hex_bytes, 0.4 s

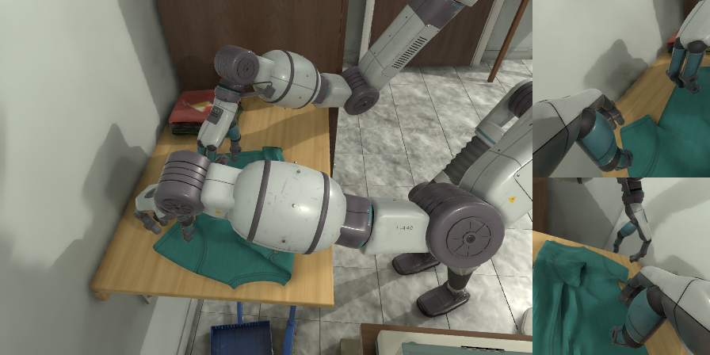R -156 633 660, 1 100 0, -64 1 -77, 52, tips 21 22 153, 30 94 155, 6 95 155. L -252 625 454, 0 100 0, 88 0 -47, 54, tips 21 -21 153, 30 -95 154, 6 -95 154. Base. Camera 1491, -5 72 69, 100 7 0

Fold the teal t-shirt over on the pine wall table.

5E293A8507F17F170E8ED80080080080080080080080080074F7189157F97F98238C7800800800800800800800800800800800800
